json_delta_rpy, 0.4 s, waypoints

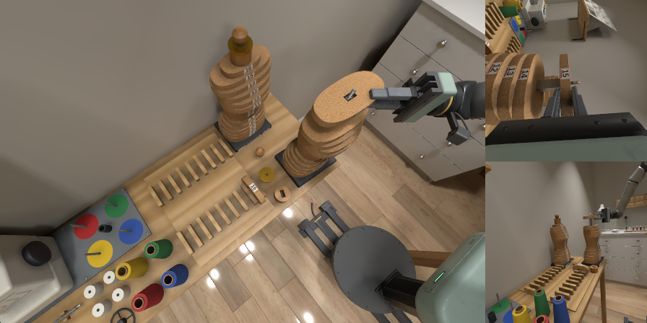R 566 73 361, 63 77 1, -1 0 100, 19. Base. Camera 505 450 756, 28 -19 -94, -61 -79 -2

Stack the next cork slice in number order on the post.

{"arm": {"position": {"x": 0.1, "y": -0.1, "z": -33.9}, "grip": 0.31}, "base": {"forward": 0.1, "left": 0.0, "turn_left": 0.0}}
